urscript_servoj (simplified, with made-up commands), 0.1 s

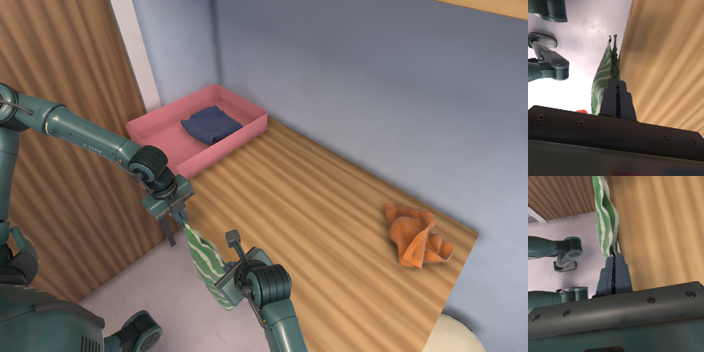R joints 94 55 -84 117 -68 60 -33, 417 -85 854, 9 64 -76, 99 0 11, 2. L joints 138 30 -128 112 -57 61 151, 419 110 849, 10 -10 -99, 99 0 10, 3. Torso joints 180. Base. Camera 252 -340 1475, 50 47 -72, 70 -72 2
right: servoj([1.6481, 0.9622, -1.4668, 2.0374, -1.1955, 1.0447, -0.5773])
right: rq_move(250)
left: servoj([2.4010, 0.5323, -2.2388, 1.9538, -0.9942, 1.0688, 2.6430])
left: rq_move(249)
set_torso([0.180])
set_base([0.000, 0.000, 0.0000])

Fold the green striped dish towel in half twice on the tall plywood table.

right: servoj([1.6135, 0.9374, -1.4754, 1.9825, -1.1936, 1.0382, -0.6185])
right: rq_move(251)
left: servoj([2.3499, 0.5121, -2.2495, 1.9030, -1.0018, 1.0632, 2.6140])
left: rq_move(255)
